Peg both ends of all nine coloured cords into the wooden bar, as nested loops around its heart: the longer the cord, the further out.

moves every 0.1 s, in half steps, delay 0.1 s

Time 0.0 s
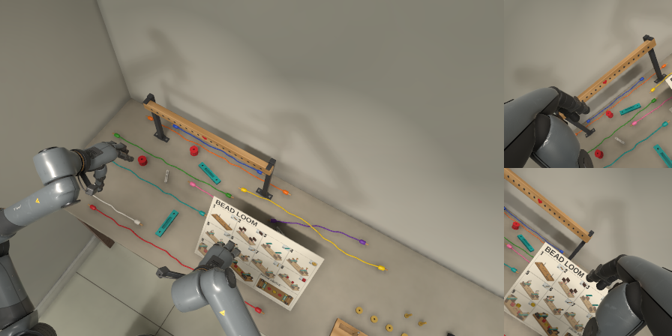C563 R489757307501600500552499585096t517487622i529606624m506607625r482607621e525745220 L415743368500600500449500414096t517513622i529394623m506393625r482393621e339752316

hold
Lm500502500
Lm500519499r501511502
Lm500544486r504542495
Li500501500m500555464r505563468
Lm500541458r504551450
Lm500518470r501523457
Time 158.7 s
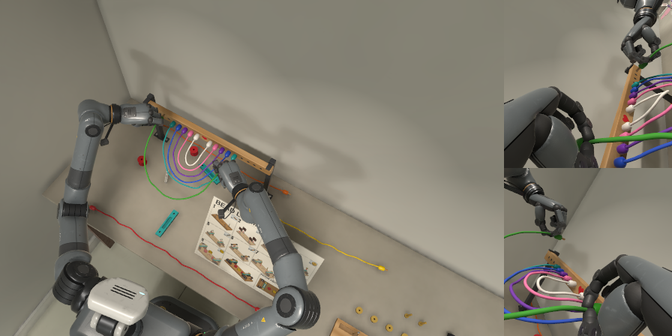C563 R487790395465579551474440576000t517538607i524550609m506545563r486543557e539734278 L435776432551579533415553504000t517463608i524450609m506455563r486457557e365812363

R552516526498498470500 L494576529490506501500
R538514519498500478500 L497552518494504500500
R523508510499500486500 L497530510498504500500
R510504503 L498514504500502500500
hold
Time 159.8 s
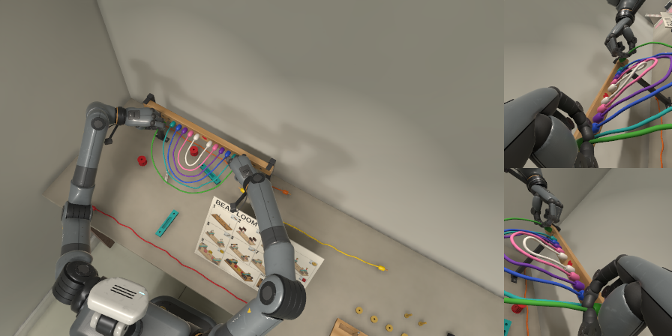C563 R501794402484585550461448576000t517538607i524550609m506545563r486543557e530728283 L433794440554581523416554505000t517463608i524450609m506455563r486457557e367817362

R502510502502518520500 L502504504485488493500
R502510502499518516500 L502504504488490495500
R500508500499512512500 L500502502492492497500
R498502500501506508500
L498500500
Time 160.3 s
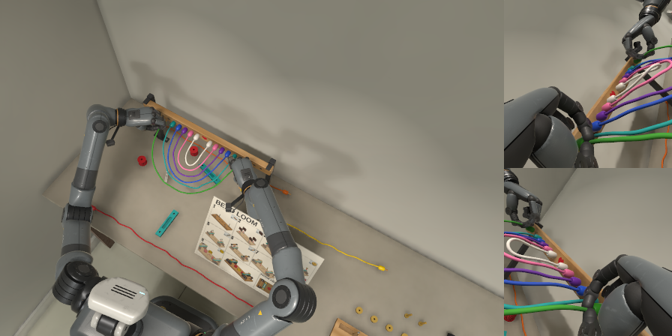C563 R501797402480583553480444580000t517538607i524550609m506545563r486543557e537734282 L434795440556581519419558491000t517463608i524450609m506455563r486457557e367819361

hold
hold
R502504500502498502500 L500506500498498498500
R504510502504498504500 L500512502498498496500
R506510506 L502512506498498496500
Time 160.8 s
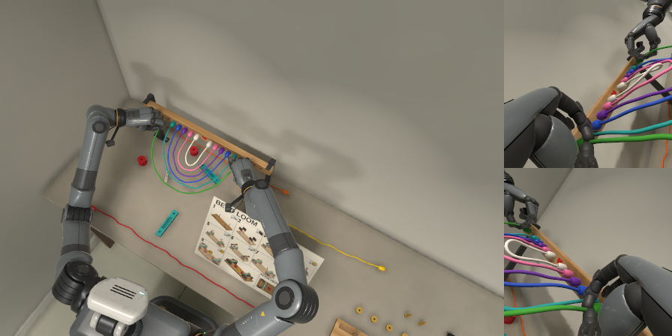C563 R501797403478582554481443580000t517538607i524550609m506545563r486543557e539736282 L433796440556580519420559490000t517463608i524450609m506455563r486457557e367819360

R507506508502500502500 L505506508498500496500
R505502508 L505502510
R505500508 L505500510
R505498508 L507500508
R505496508 L507500508
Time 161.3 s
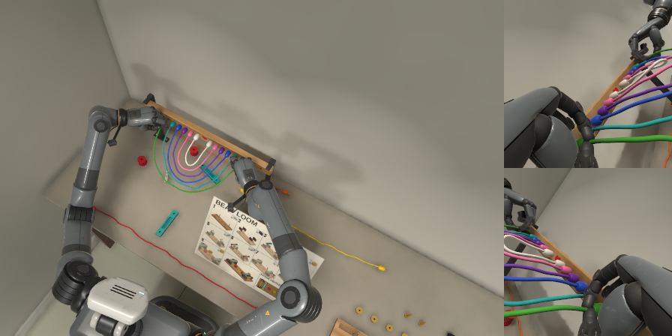C563 R502799405477580555482441579000t517538607i524550609m506545563r486543557e542740283 L435798443558579518421561489000t517463608i524450609m506455563r486457557e368819361

R503496508506504498500 L507500508
R507496510510508495500 L507500510
R511500509510506495500 L507502512t501490495i499508495
R509500509510504495500 L507504512t502488494i500509494
R505500508506504498500 Lt502487494i499510493
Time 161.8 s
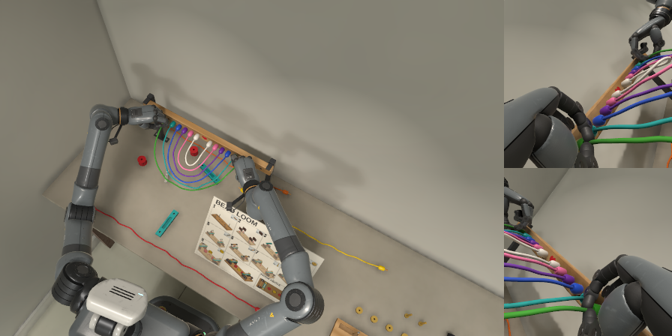C563 R503798406481578560483437576000t518538607i524550609m506545563r486543557e546746283 L435797444558579518421561489000t517464608i524450609m506455563r486457557e370818362

R504498506 Lt502486493i499511492
Lt502484492i499512491
hold
hold
R511500513 L507504513
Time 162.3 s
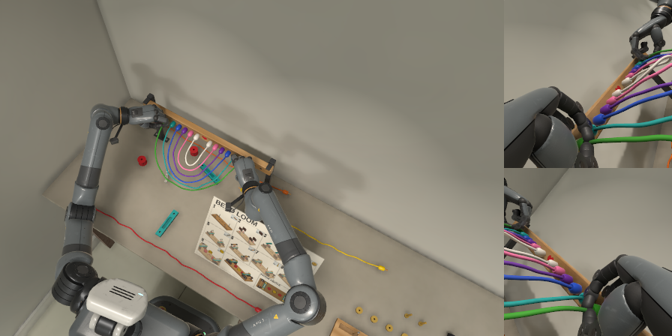C563 R504798407483577562484436575000t518538607i524549609m506545563r486543557e548750282 L436797444558579518421561489000t517464608i524451609m506455563r486457557e370818362

R517500519 L512508523
R522500524 L514512529
R526502530 L517514533
R526504530 L519516535
Rt502516492
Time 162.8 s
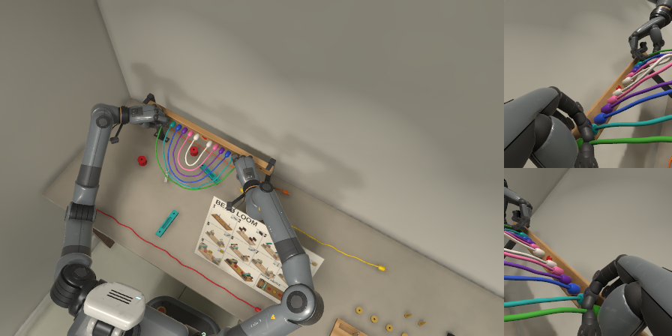C563 R504797407483577562483436575000t518536607i524548609m506545563r486543557e547749284 L436797445559579518421561489000t517464608i524451608m506455563r486457557e371817363

L512514529
hold
hold
R509502509 L505508514
R500502498 L500502498
R498502496 L500500496
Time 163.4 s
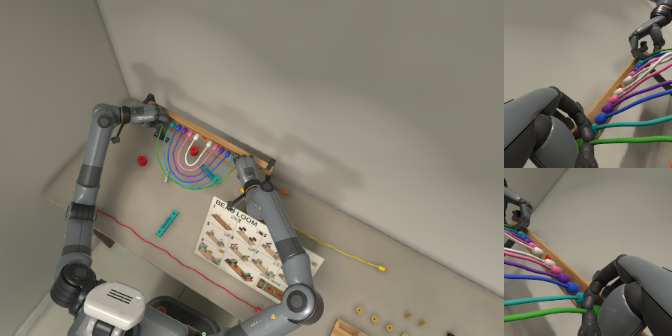C563 R505797408483576562484435575000t517536608i524548609m506545563r486543557e547750284 L437798446559579519421561489000t517464608i524452608m506455563r486457557e371817363

R498500498 L498498498
L500498498500500500500
R498500500 L500498500
L498498500i499512491
Lt502486493i499511493
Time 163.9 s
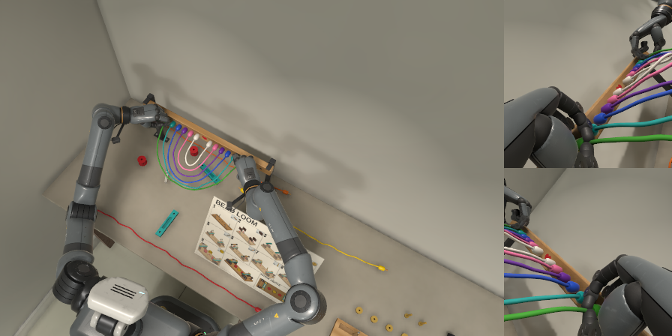C563 R505798407483577562484436575000t517537607i524549609m506545563r486543557e548750282 L437798445558579518421561489000t517464608i524451608m506455563r486457557e370818362

R498498498 Lt501490495i499507495
Lt501492496i499506496
L498498498
hold
R498498498 Lt502490495i500508495
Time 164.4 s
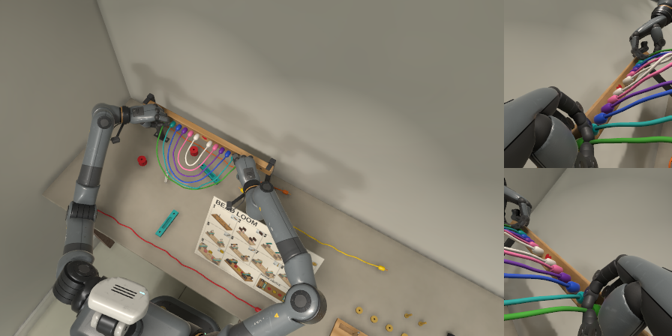C563 R505798408483577562484436575000t517537607i524549609m506545563r486543557e548750282 L436798445558579518421560489000t517463609i524451609m506455563r486457557e370818362

Lt502489494i499509494
Lt502487493i499510493
L498498496t502486492i499511492
R498498498t502513494i499490492m500500501 Lt502488493i499509493m500500501
Rt501505497i500499496m500499505r500499504 Lt501495496i500501497m500501505r500501504
R500498496t500496499i501510499m500498508r500499505 L500496496t501504499i501491500m500501508r500501505
Rt500492501i501513501m500500506r500497507 Lt500507500i501488500m500499507r500503507
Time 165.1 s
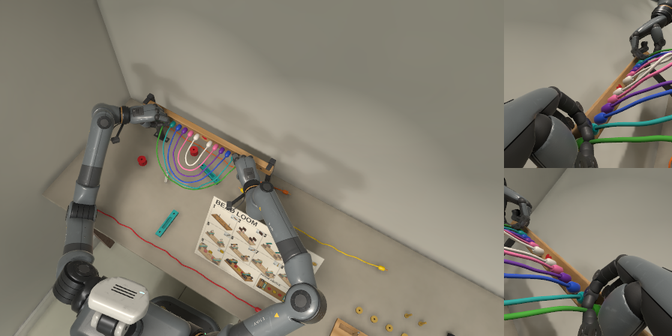C563 R504798408483577562484436575000t517538607i524550609m506544565r487542558e548750282 L436798445558579518421560488000t517463608i524450608m506455565r487458558e370818362

Rt501491501i501512501m500500506r500499507 Lt501508500i501488501m500500506r500501507
Rt501493501i501506501m500501505 L498498498i501494501m500500504
Rt500498500i500501500 Lt500502500m500501503
Rt500501500 Lt500499500i500501500
Lt500499500
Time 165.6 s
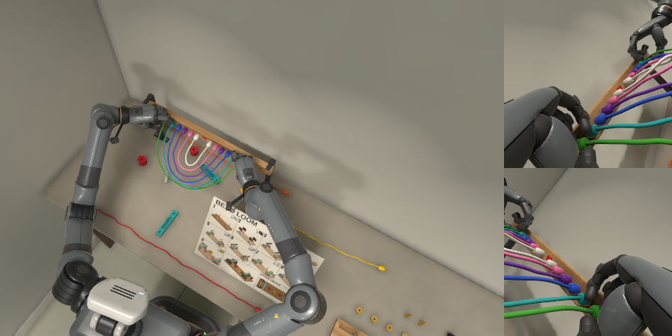C563 R504797407483577562484436575009t517528608i525563609m506544575r487540567e548750282 L436797445558579519421561488008t517471608i525437609m506456574r487459567e370818362

L500498500
R502496496 L496494500
R505490492 L492490501
R511486483500504500500 L490486499
R520484472500508500500 L486484497
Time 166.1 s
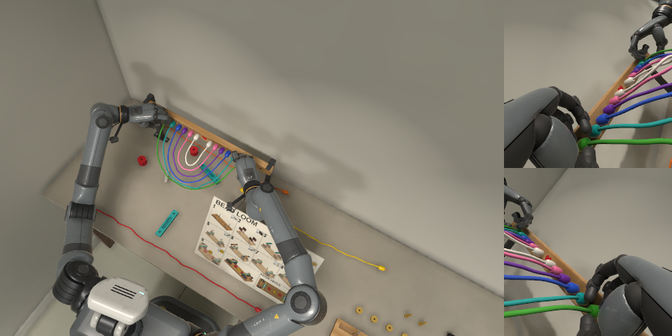C563 R505797406483577562484436575007t518530608i525563609m506544575r487541567e548749281 L435796445558579519421561488007t517470608i525438609m506456575r487459567e370817362

R531486461500514500500 L486482495498498500500
R547492454500522500500 L487484493496496500500
R558500449498530500500 L489488491496496500500
R568508451494534500500 L491494491496496500500
R575514454492536501500 L493496490494496498500
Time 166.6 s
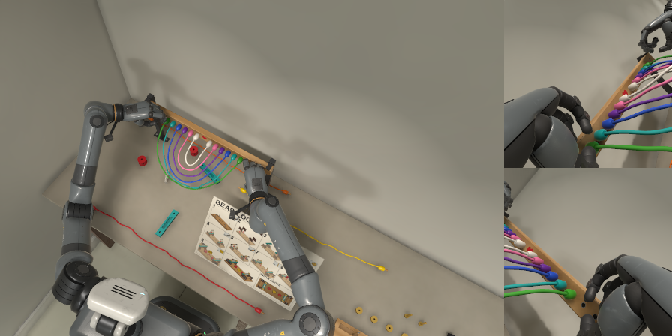C563 R516794396494577564497436577007t518530608i525563609m506544575r487541567e553750268 L432792444558580518421560485007t517470608i525438609m506456575r487459567e368816362

R579516460490534501500 L493498490494496498500
R583518463488534499500 L495500492494496500500
R590518465486534499500e500494472 L495498492494494500500
R594516467484532497500 L495498492494494500500
R596512466482530497500 L496500494496496500500
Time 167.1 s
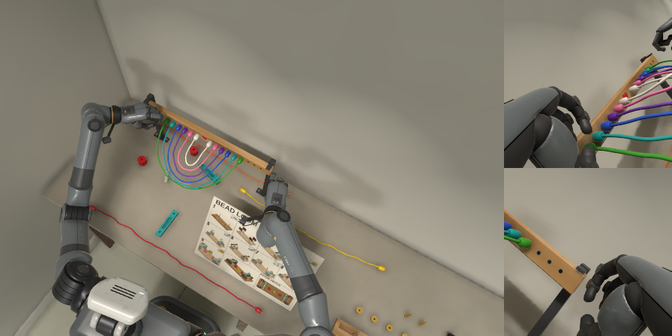C563 R539799384513582555524444579007t518530608i525563609m506544575r487541567e555751257 L430792441557580516422559478007t517470608i525438609m506456575r487459567e365818361

R596512466480526498500 L498500494496496502500
R598512468480524498500 L500500496494494502500
R600512468480524496500 L500500496494494500500
R600514468480524496500 L498500496496494500500
R598518468480522496500e500500500 L498500496496494500500
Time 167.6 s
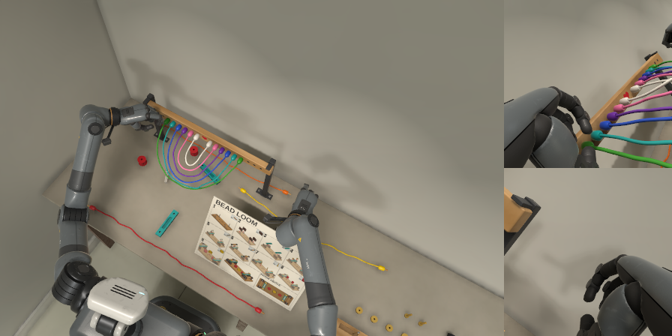C563 R566803374527590534543457580007t518530608i525563609m506544575r487541567e555752252 L429792440556582515423557472007t517470608i525438609m506456575r487459567e364818359

R596520468480518496500e498498504 L500502496496496500500
R596524468482516495500 L500502498496496500500
R594530469482516495500 L500500498496494502500
R592538467481516493500 L500500498496494502500
R590544467483514493500 L500500498496496500500
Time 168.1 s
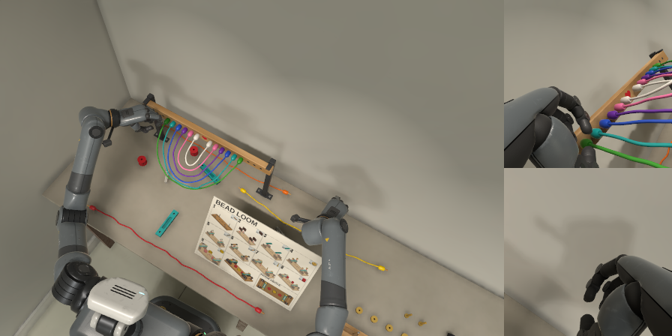C563 R593809364534593511555471578007t518530608i525563609m506544575r487541567e555753253 L429792439554583515424555465007t517470608i525438609m506456575r487459567e362819359

R586548467484512495500 L500500498498494500500
R582552466486510495500 L500502498498494502500
R579558464485508493500 L500502498496496502500
R577562462487508493500e504516526 L500500498496496500500
R573564460490508495500 L500500498498494500500
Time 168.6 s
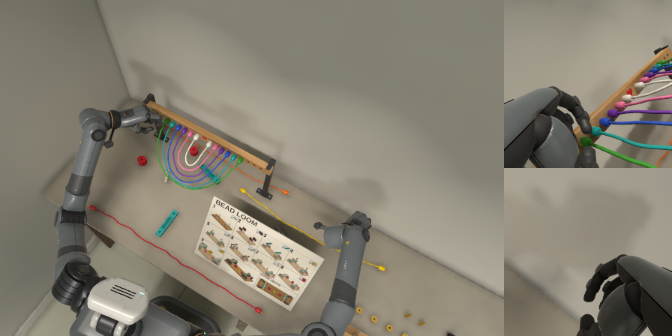C563 R615822355538592494562479575007t518530608i525563609m506544575r487541567e557758259 L429792439552584515425554461007t517470608i525438609m506456575r487459567e362820358

R571562456490506495500 L500502498498494502500
R568564449492504495500 L500500498498494502500
R566560445494502494500 L500500498498494500500
R560554443494502496500 L500502498498496500500
R550544448496502496500 L500502498498496502500
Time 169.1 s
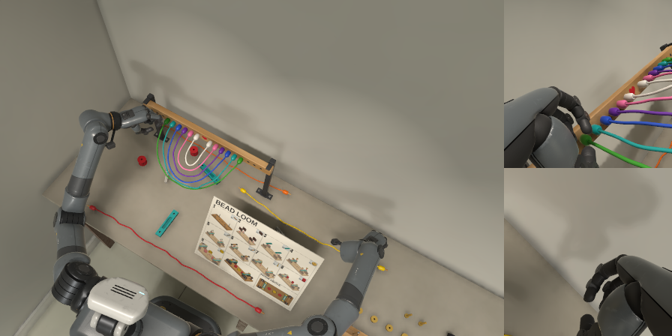C563 R637841341542589481566484574007t518530608i525563609m506544575r487541567e559765263 L429793438551585516427552455007t517470608i525438609m506456575r487459567e361820357

R539532457
R526518470498500498500
R515508483
hold
hold
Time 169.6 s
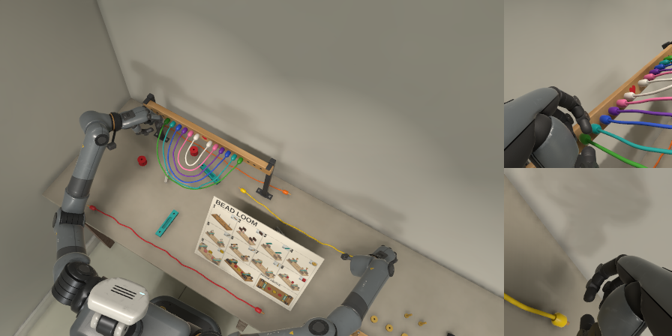C563 R646849331543587478566485574007t518530608i525563609m506544575r487541567e560770262 L429793438549585516428551453007t517470608i525438609m506456575r487459567e360820357

hold
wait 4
L502502500
hold
L500500500
R500500498
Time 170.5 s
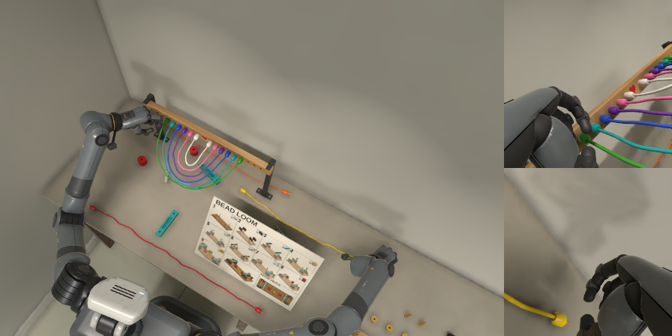C563 R646849331544587478566485574007t518530608i525563609m506544575r487541567e560770262 L429793438549585516428551453007t517470608i525438609m506456575r487459567e360820357

R500502498
R500514500
R500528500
R500544500
R500554500
R500550500
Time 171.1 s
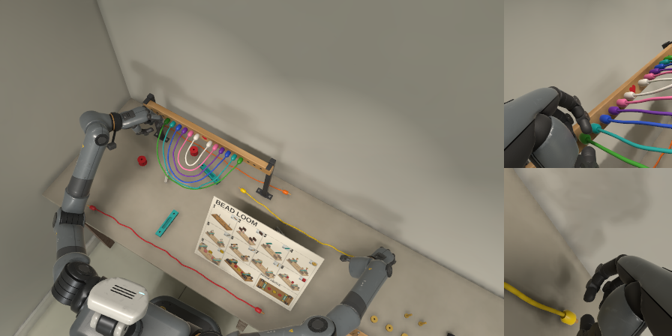C563 R646855330544587478566485574007t518530608i525563609m506544575r487541567e560773264 L429793438550585516428551453007t517470608i525438609m506456575r487459567e360820357

R500536500
R500522498
R500512500
R500506500
R498504500500500502500
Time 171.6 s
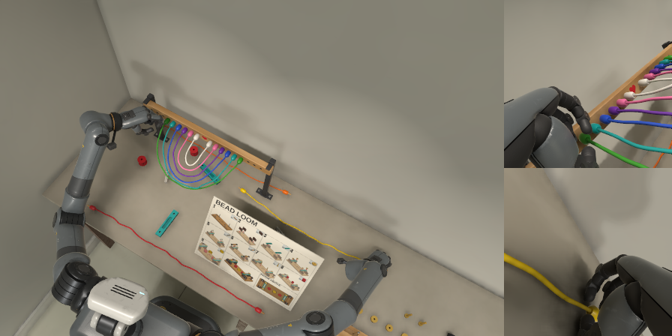C563 R646863330544587478566485574006t517530607i525563609m506544575r487541567e560777268 L429793438550585516428551453007t517470608i525438609m506456575r487459567e360820357

hold
hold
Rt501501500i500497500
Rt500503500i499495500
hold
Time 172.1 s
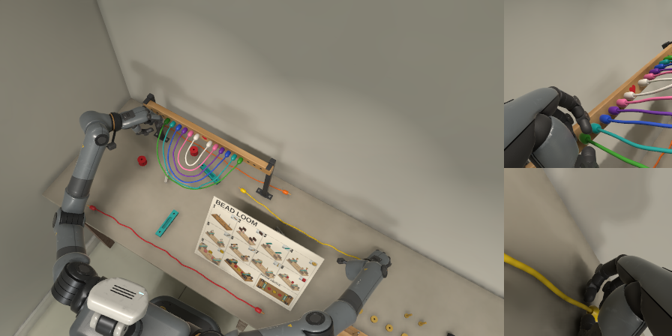C563 R646863331543588479566486574005t517531607i525561609m506544575r487541567e560777267 L429793438550585516428551453007t517470608i525438609m506456575r487459567e360820357

Rt500503500i499495500
R500502498t500503500i499495500
Rt500503500
Rt500503500i499496500
Rt500504500i499496500
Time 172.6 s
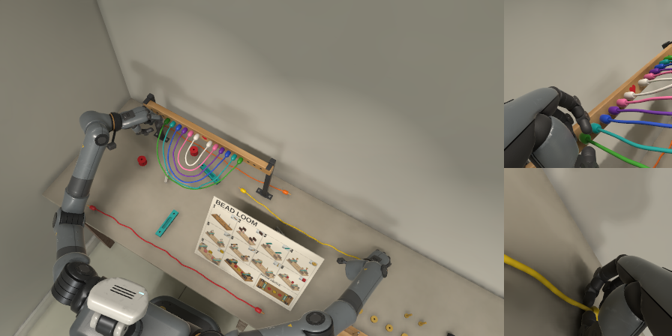C563 R646863331543588479566485574000t517535607i525554608m506544575r487541567e560777267 L429793438550585516428551453007t517470608i525438609m506456575r487459567e360820357

Rt500504500
Rt500505500i499495500
Rt501503498i500497498
Rt501509495i499492495m500499497r500500498
Rt502514492i499487491r500500497
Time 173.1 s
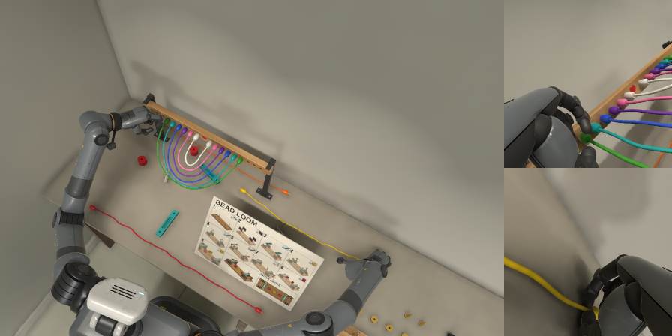C563 R646863331543588479566485574000t517536608i524553609m506544575r487541567e560777267 L429793438550585516428551453007t517470608i525438609m506456575r487459567e360820357

Rt502515492i499486491m500500497
Rm500500497r500500497
R500504498m500500497r500500497
Rm500500497r500500497
Ri499487492m500500497r500500497
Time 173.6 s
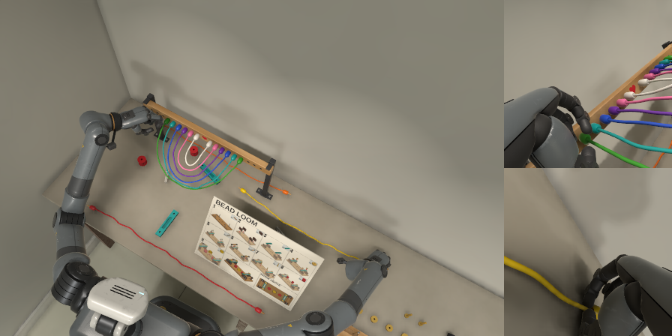C563 R646863331543588479566485574000t518537608i524552608m506544570r487541562e560777267 L429793438550585516428551453007t517470608i525438609m506456575r487459567e360820357

Rm500500497
Rm500500497r500501497
Rm500500497
Rr500501498
R500502498m500501498r500501498
R500490498r500501499
R500476498
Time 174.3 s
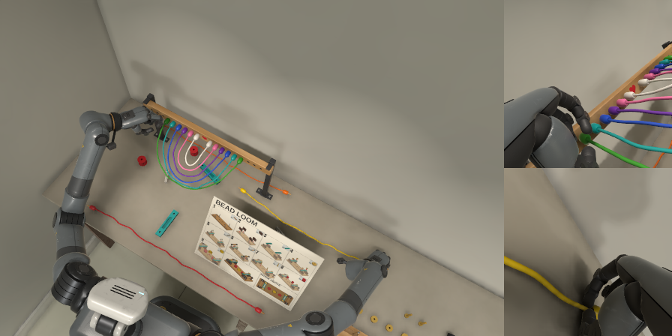C563 R646863331543588479566486574000t518537608i524552609m506544564r487542557e560777267 L429793438550585516428551453007t517470608i525438609m506456575r487459567e360820357

R500456496t501511494i499490494
R498446496t501507497i500493497
R498448494e499468482
R500460496
R500478498t501508496
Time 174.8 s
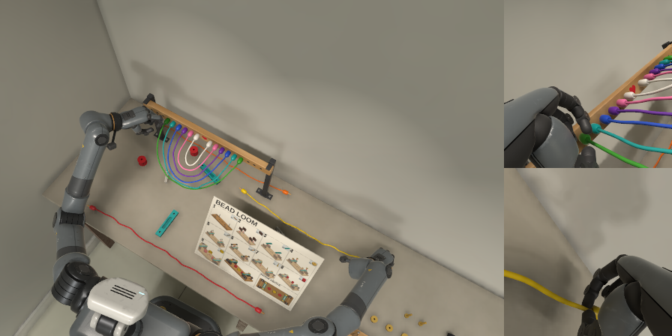C563 R646853330543588479566486574000t517537608i524552609m506545563r486543557e560771263 L429793438550585516428551453007t517470608i525438609m506456575r487459567e360820357

hold
hold
R500492506502498500500 L498502498496496500500
R501482512506498498500 L496506496494492498500
R499464516512498497500 L494508494490486499500
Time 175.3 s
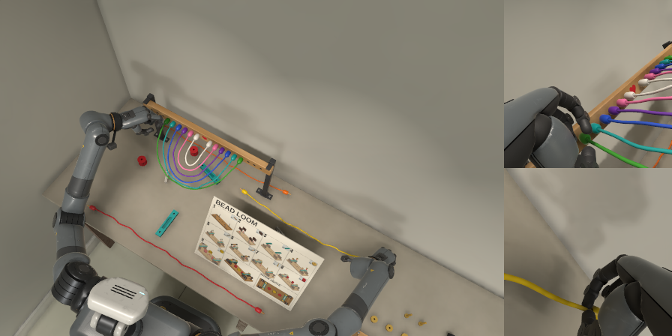C563 R646849330543588479566485574000t517537609i524552609m506545563r486543557e560769261 L429793438549586516428550452007t517470608i525438609m506456575r487459567e360820357

R493446519516496497500 L492508495486480499500
R485426517520496494500 L489508491482476499500
R477414514524494494500 L487506489480474500500
R469404508524494496500 L485504487482472501500
R462402503522494494500i500493496 L487502487484472501500
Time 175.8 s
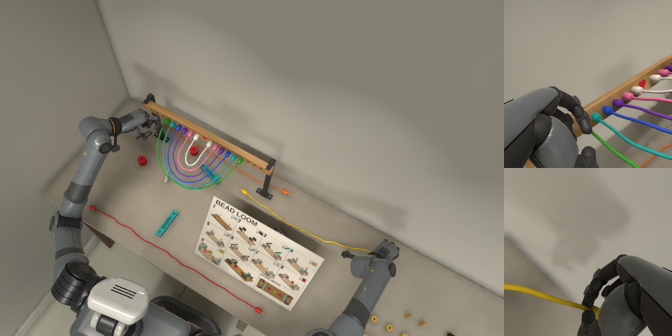C563 R644836335547588493563473573000t517537609i524552609m506545563r486543557e559763253 L427796437548587513438544435007t517470608i525438609m506456575r487459567e357822354

R460400503520494494500t501510495i499492495 L489500485486472499500
R460400503518494495500t501512494i499490494 L489500485486472499500
R460402505518492495500t502513493i499489493 L489500487488474501500
R461402511518492495500t502514492i499488492 L491500485490474501500
R463404517518492495500t502516491i499487491 L493502483490474501500
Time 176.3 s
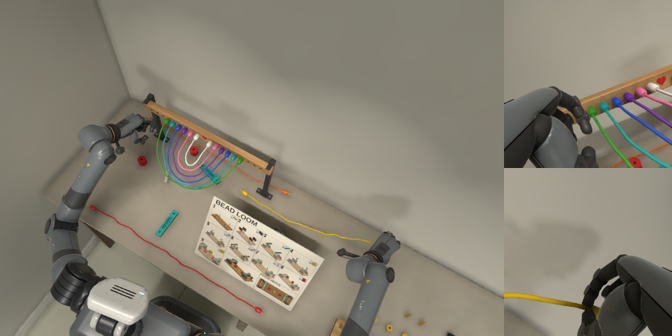C563 R633805337552584515555453569000t517537608i524552609m506545563r486543557e555759235 L423796433544589513461532414007t517470608i525438609m506456575r487459567e354823351

R466404523518492495500t502514492i499488492 L493506483490474501500
R466404529516492495500t501509495i499492495 L493510485492472499500
R469406537516492495500t501508496i500494496 L493514483492472499500
R471408544517490493500 L494518480494472500500
R474410550517490493500 L496520480496474500500
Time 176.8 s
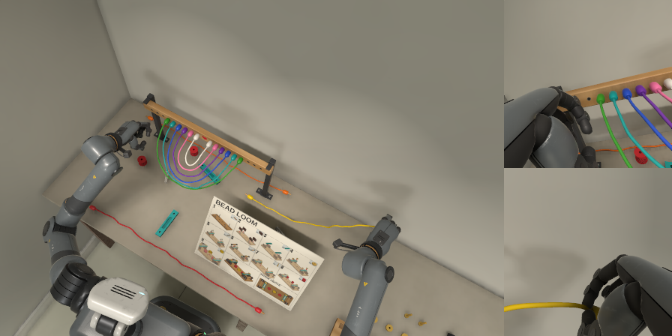C563 R624781343555578530548441565000t517537608i524552609m506545563r486543557e553758231 L421798428541590516483525405007t517470608i525438609m506456575r487459567e353825349

R476416556515490493500 L498526480496474498500
R475418562515490491500e501476538 L498528480496474498500
R473420564515490491500 L498534480498474498500
R471420566513490493500 L498536480498474496500
R469428567513490493500i500493496 L500538478498474496500
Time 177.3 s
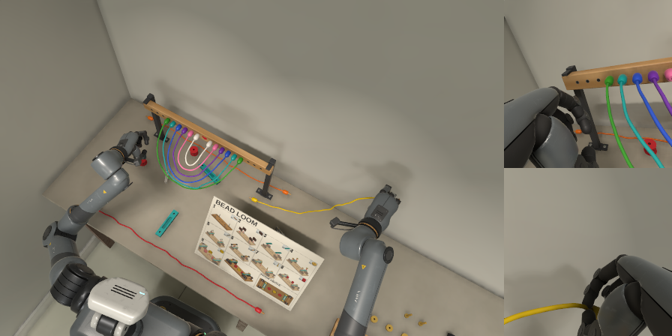C563 R616754361556567548536427559000t517537608i524552609m506545563r486543557e554753240 L420805423537590524511521403007t517470608i525438609m506456575r487459567e352829345

R465428567515488491500 L504540478500476498500
R459430565513488491500t501509495i499492495 L504544478500476498500
R455430564511488491500t501508496i500493496 L504544478502476496500
R447430560511490491500 L504544478502478494500
R440432555511490491500 L504546476502480494500
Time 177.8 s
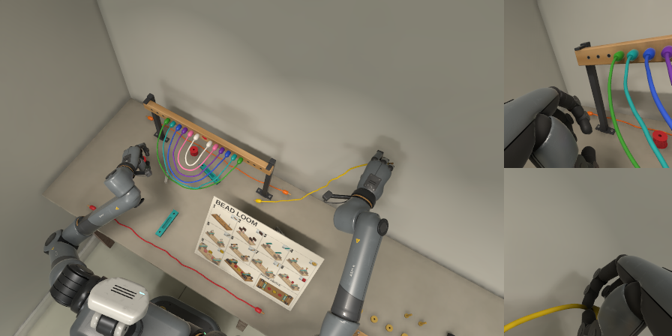C563 R605734379555557562524419553000t517537608i524552609m506545563r486543557e553747253 L420817417534588533535520409007t517470608i525438609m506456575r487459567e352836339

R433434545511488491500e484476531 L504542476504480494500
R427434538511488491500 L506540475504480494500
R422436530509490491500 L506538475504482494500
R418440526507490491500 L506538475503484492500
R415442519507488491500 L508536477501484492500
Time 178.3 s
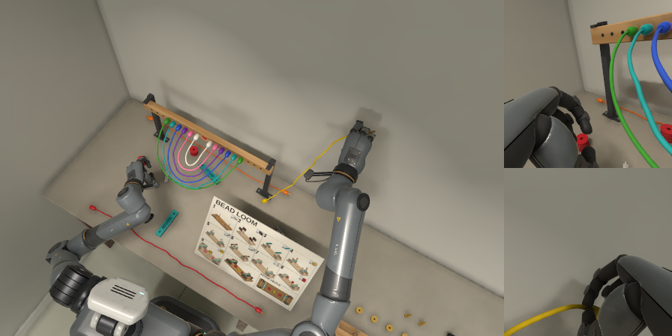C563 R586716392552546572512412546000t517537608i524552609m506545563r486543557e549742262 L422828410532585542553520418007t517470608i525438609m506456575r487459567e354842331

R411442511507488491500 L508532477502486494500e504512480
R408444505508490493500 L508528479504488494500e500508480
R406448499508490493500 L506526477503488492500
R405450495506490494500 L506524477503488492500
R407452491504490494500 L508520477503488492500
